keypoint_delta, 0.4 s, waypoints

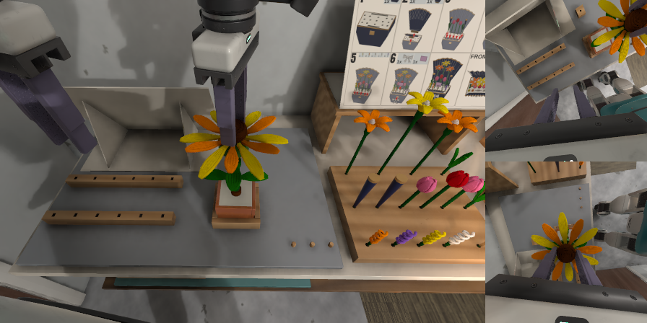R -16 268 305, 0 100 0, -28 0 -96, 47. L -246 229 238, 0 100 0, 94 0 -35, 38. Base. Head 11 50. Camera 1332, 0 76 65, 100 0 0

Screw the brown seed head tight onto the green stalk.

R500500500504500513496500487 L500500500 B500500500
